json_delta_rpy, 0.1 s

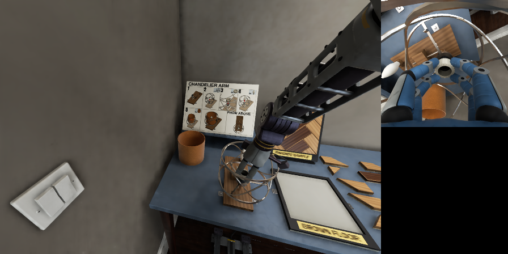R 695 94 162, 7 15 -99, -90 43 0, 20, tips 19 -18 147, 18 19 147, -18 19 147, -18 -17 146. Base. Camera 296 211 590, 83 20 -53, 23 -97 0

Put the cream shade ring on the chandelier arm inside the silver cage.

{"arm": {"position": {"x": 0.3, "y": 0.5, "z": -3.2}, "rotation": {"roll": -0.6, "pitch": 0.9, "yaw": -9.1}, "grip": 0.05}}
